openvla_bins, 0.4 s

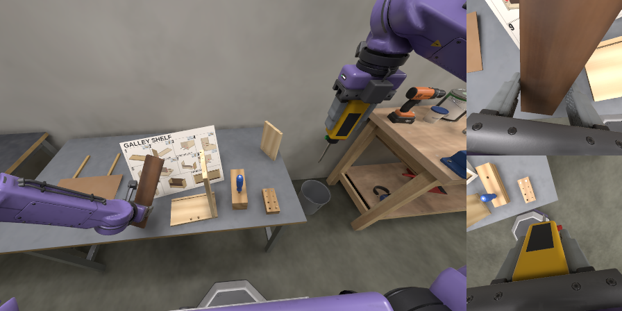R 261 -78 396, 0 67 74, 100 3 -3, 46. L -365 204 656, -18 18 97, 94 33 11, 65. Base. Camera 760, 0 -67 -74

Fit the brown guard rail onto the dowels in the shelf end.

128 128 128 128 128 128 98 185 104 130 171 116 95 148 128 128 128
